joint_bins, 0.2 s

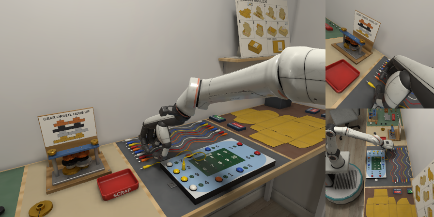R joints 5 5 104 21 47 -45, 654 63 37, -1 22 -98, 98 21 4, 9, tips 24 45 154, 25 88 157, 9 62 105, -14 57 94, -31 55 85. Torso joints 296. Base. Camera 91 312 419, 84 -45 -31, -48 -88 -3

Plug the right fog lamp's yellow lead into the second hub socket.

126 117 150 161 104 107 16 128 128 128 128 128 128 128 128 128 128 128 128 128 128 128 128 128 128 128
